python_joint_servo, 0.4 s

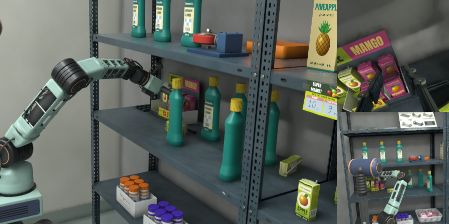R joints 56 39 87 97 -93 41 71, 727 19 129, 88 -1 -48, -6 -100 -8, 50. Torso joints 43. Base. Camera -264 -1479 532, 52 82 -25, 85 -53 3
arm.servo_j([0.969, 0.684, 1.516, 1.696, -1.629, 0.719, 1.246])
arm.gripper.move(0.050)
torso.move(0.043)
base.move(0.000, 0.000, 0.000)

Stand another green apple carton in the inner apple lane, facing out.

arm.servo_j([0.898, 0.584, 1.448, 1.687, -1.599, 0.911, 1.484])
